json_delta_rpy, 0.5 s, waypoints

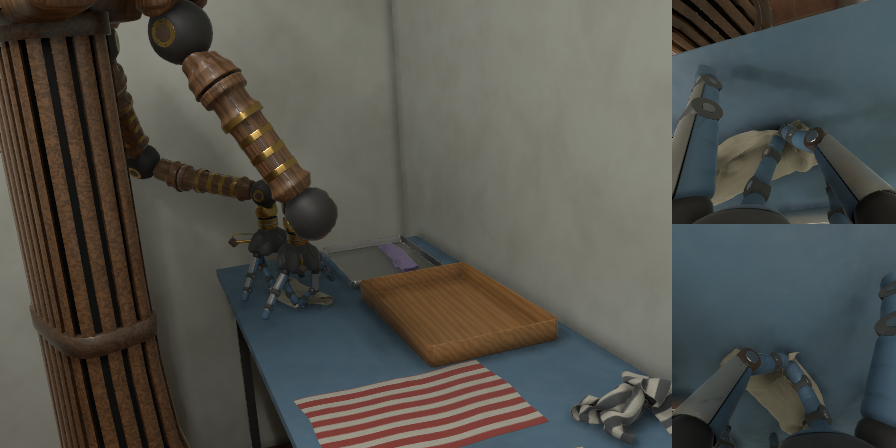R 440 -47 20, 1 11 -99, -25 96 10, 1, tips 0 -5 175, 146 0 157, 0 16 178, -146 0 158. L 464 116 25, 0 0 -100, -18 98 0, 0, tips 0 9 180, 123 0 175, 0 -10 183, -115 0 177. Base. Camera -579 -1548 725, 59 76 -26, 77 -63 -8

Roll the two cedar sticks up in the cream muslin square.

{"right": {"position": {"x": -0.1, "y": -0.6, "z": 3.4}, "grip": 0.13, "thumb": {"thumb_x": 0.0, "thumb_y": -17.8, "thumb_z": 4.8}, "index": {"index_x": -0.2, "index_y": 0.0, "index_z": 0.1}, "middle": {"middle_x": 0.0, "middle_y": 6.7, "middle_z": 1.1}, "ring": {"ring_x": -0.4, "ring_y": 0.0, "ring_z": 0.2}}, "left": {"position": {"x": 0.1, "y": 0.5, "z": 1.3}, "rotation": {"roll": 0.1, "pitch": 0.0, "yaw": 0.0}, "grip": 0.15, "thumb": {"thumb_x": 0.0, "thumb_y": 15.2, "thumb_z": -1.7}, "index": {"index_x": 21.2, "index_y": 0.0, "index_z": -15.9}, "middle": {"middle_x": 0.0, "middle_y": -13.7, "middle_z": -4.0}, "ring": {"ring_x": -29.6, "ring_y": 0.0, "ring_z": -18.1}}, "base": {"forward": 0.0, "left": 0.2, "turn_left": 0.0}}
